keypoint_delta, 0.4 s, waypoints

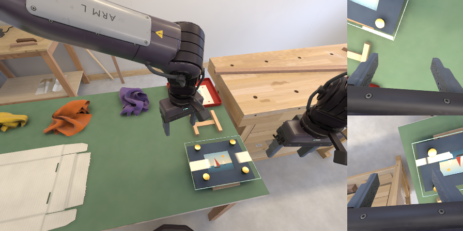R 315 418 213, 0 100 0, -100 0 -1, 80. L 20 418 304, 0 100 0, -90 0 -44, 80. Base. Head 2 50. Camera 604, 0 77 64, 100 0 0

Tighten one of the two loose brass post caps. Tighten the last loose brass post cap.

done
